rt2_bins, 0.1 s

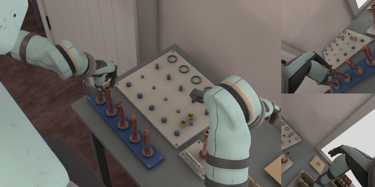R 449 -130 269, 0 0 -100, 100 0 0, 81, tips 13 -10 103, 18 89 104, 3 90 105. L 347 256 119, 0 1 -100, -99 -15 0, 5, tips 13 -25 104, 13 -50 105, 5 -37 59. Base. Camera 2 -404 998, 35 52 -78, 80 -61 -4

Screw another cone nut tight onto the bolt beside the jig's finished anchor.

0 128 128 128 128 128 128 0 128 128 128 128 128 128 128 128 128 128 128 127 128 129 85 255 128 128 128 128 128 128 128 128 127 128 128 128
